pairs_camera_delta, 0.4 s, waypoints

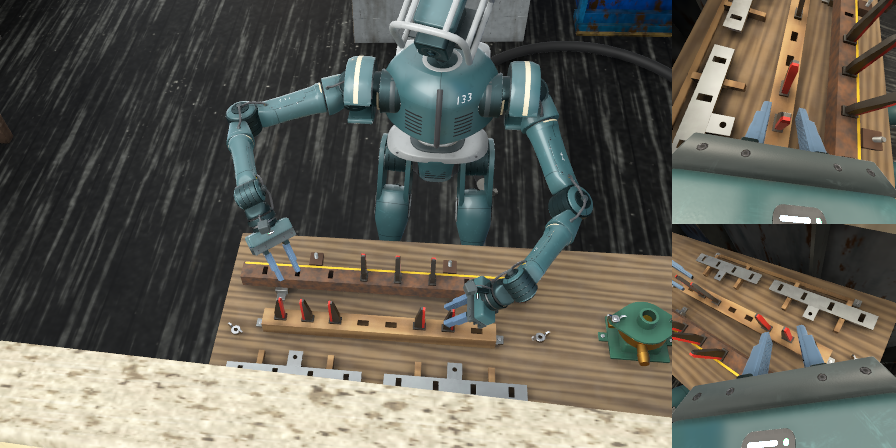R -118 116 1685, 43 89 15, -85 45 -28, 36. L 280 222 1689, -65 40 64, 12 -78 61, 35. Base. Camera 1589, -7 -62 -78

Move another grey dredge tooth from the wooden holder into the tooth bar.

L: grip=-35 | base forward=+0 left=+0 turn_left=+0.0
